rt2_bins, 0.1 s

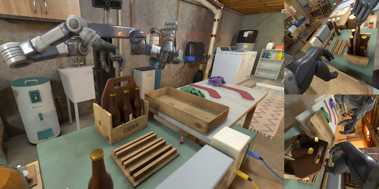R 420 -119 333, 50 3 -87, 1 100 4, 44, tips 15 17 124, 24 76 126, 7 76 125, -10 40 66, -21 39 59. L 428 152 332, -10 -14 -98, -82 58 0, 45, tips 15 -17 124, 24 -76 125, 7 -77 125, -10 -40 66, -21 -39 59. Base. Camera 1034 -359 463, -78 51 -36, 53 85 3

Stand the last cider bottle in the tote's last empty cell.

0 144 119 126 129 128 119 136 128 128 128 128 128 128 128 128 128 128 128 128 128 128 128 128 128 128 128 128 128 136 128 128 128 128 128 128 128 128 128 128 128 128 128 128 128 128 128 128
